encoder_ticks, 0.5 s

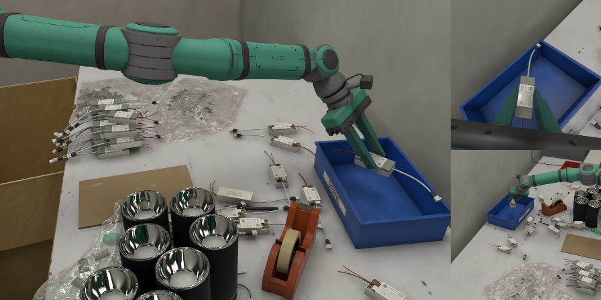R joints 76 85 -105 40 65 -56 -90, 499 -824 891, 4 -60 -80, -92 28 -26, 33. Camera -429 -851 1486, 76 35 -56, 42 -91 0
2907,3017,852,2504,2787,1409,1022,33

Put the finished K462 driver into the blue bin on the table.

2846,2935,869,2364,2768,1481,981,29
